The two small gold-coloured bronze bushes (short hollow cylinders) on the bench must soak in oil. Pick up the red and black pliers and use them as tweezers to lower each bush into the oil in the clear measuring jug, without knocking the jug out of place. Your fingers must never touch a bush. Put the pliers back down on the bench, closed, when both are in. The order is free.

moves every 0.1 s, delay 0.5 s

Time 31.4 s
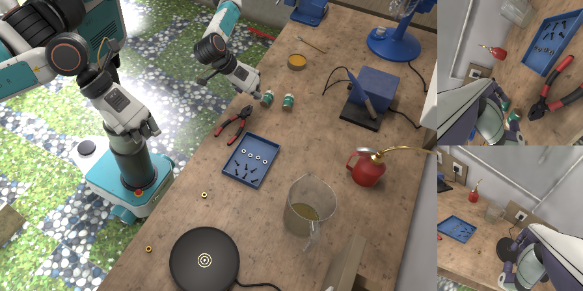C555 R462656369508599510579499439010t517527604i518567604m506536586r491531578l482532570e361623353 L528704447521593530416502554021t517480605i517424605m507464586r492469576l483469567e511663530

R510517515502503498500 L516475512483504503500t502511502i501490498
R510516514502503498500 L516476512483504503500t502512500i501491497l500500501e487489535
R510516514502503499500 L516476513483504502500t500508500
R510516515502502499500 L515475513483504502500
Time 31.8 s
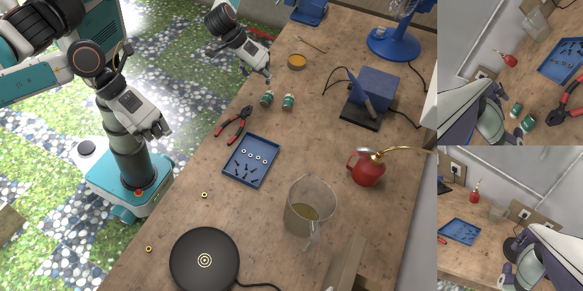C555 R466664375511599512576499435014t517525604i517571606m506537587r491531579l482532570e366622352 L535692452519598507419511557042t515494619i515410621m507464587r492469578l482468569e509660547

R511517515502502498500e521496500 L516476513484504503500
R511517514502503498500 L516477512484504503500
R510516513501503498500 L516476511483504502500
R510516513501503499500 L516476511483504502500
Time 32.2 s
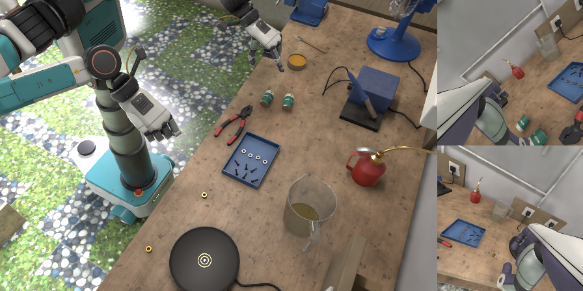C555 R470670381514598514574499432014t517525604i517571605m506537587r491531579l482532570e372621352 L541682455515597484421522558058t516505622i516400620m507464587r492468579l482467570e505657559

R509515513502502499500 L514479511485503502500
R508512510501502499500 L512483509488502502500
R504508507501501499500 L508489505492502501500
L502494502496501500500
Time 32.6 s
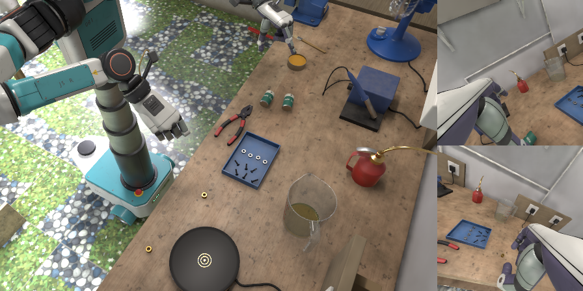C555 R476679388517597516570500429014t517525604i517571605m506537587r491531579l482532570e384619352 L548670460509589456424535555064t515510622i516397619m507464587r492468579l482468571e497652572

hold
hold
R501500500
hold
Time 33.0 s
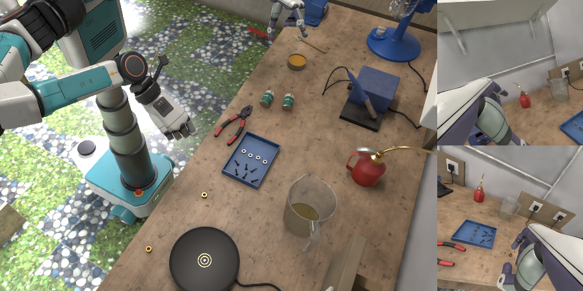C555 R480685393518597517568500427014t517525604i517571605m506537587r491531579l482532570e391620352 L554662464505579439425543551064t515510622i516397619m507464587r492468579l482468571e495651576

hold
R500499500 L499500500
R501500501499500500500
R504501504497498500500
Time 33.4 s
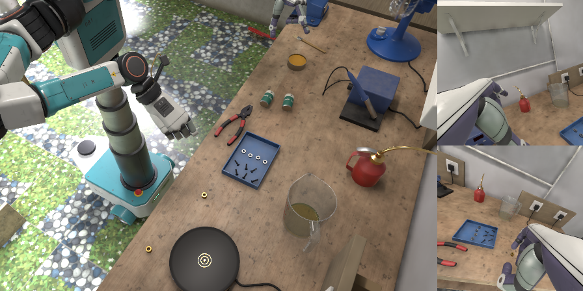C555 R480686394519597518568500427014t517525604i517571605m506537587r491531579l482532570e391621352 L555660464504577437426545550064t515510622i516397619m507464587r492468579l482468571e494651576

R508503507496496500500e513506500
R512504509495495500500e516512499
R514506511495494499500e521515502
R516506515495493499500e522516502
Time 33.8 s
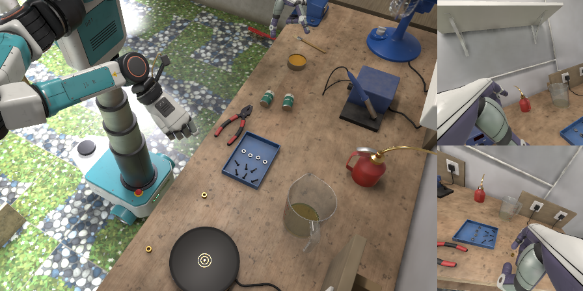C555 R480686394519597517568500427014t517525604i517571605m506537587r491531579l482532570e392620352 L555660464504577437426545550064t515510622i516397619m507464587r492468579l482468571e494651576

R518506519495493499500e527523504
R520507522494493498500e528528505 Le500496500
R521508524495492497500e527532507
R520509527497493497500e527537510
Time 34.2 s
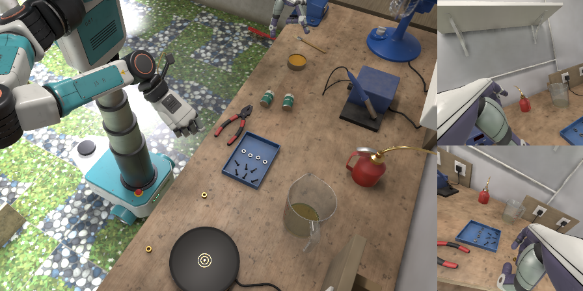C555 R485688398518598512574494433014t517525604i517571605m506537587r491531579l482532570e400625352 L555660464504577437426545550064t515510622i516397619m507464587r492468579l482468571e494650576

R521507529498494496500e526540512
R519508530499496496500e525544515
R516507529500498497500e521546517 L499498501
R514508526501499497500e517549521
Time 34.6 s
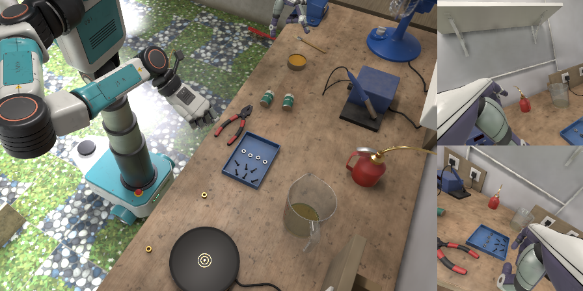C555 R493690405519598506580488441014t517525604i517571605m506537587r491531579l482532570e409632354 L555660464504577437426545550064t515510622i516397619m507464587r492468579l482468571e494649577

R513509522503501498500e512550523 L500500498
R511510518504503499500e508549525
R508510515504504499500e504547527
R504512512505506500500e500545528
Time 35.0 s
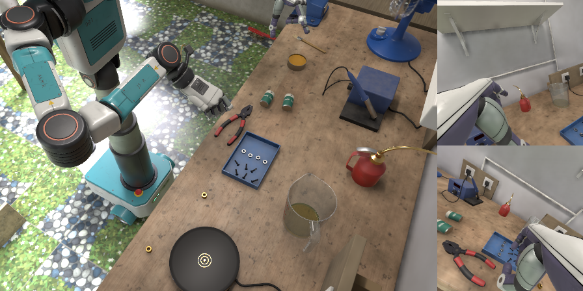C555 R503694420523597506584483448014t517525604i517571605m506537587r491531579l482532570e423655362 L555660465504577437426545550064t515510622i516397619m507464587r492468579l482468571e494650577

R502513508505507502500e497541528
R500514505505507503500e496536527
R498514503504506503500e494532525
R497514501504506503500e493527523
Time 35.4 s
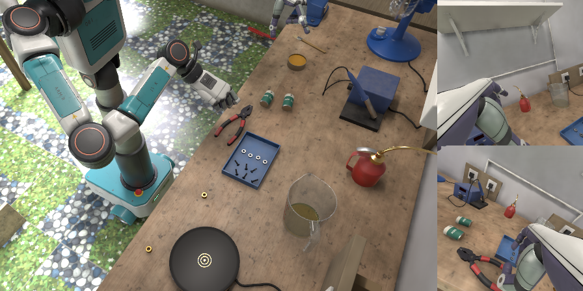C555 R508699429525596510582485444014t517525604i517571605m506537587r491531579l482532570e427677373 L555660464504577437426545550064t515510622i516397619m507464587r492468579l482468571e494650576

R496513500504506504500e494521520 L500499500
R496511500503505503500e495516516
R497508500501503502500e496512512
R498505499500502502500e498507507
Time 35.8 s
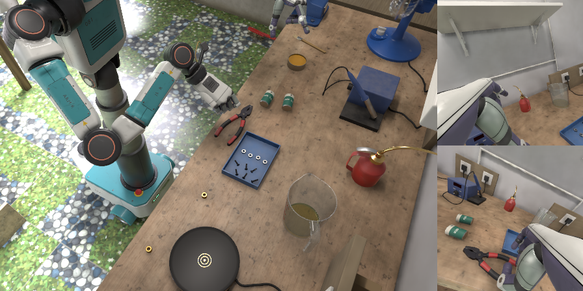C555 R508705431522596515576493435014t517525604i517571605m506537587r491531579l482532570e425693385 L555660464504577437426545550064t515510622i516397619m507464587r492468579l482468571e494650577

hold
hold
hold
hold
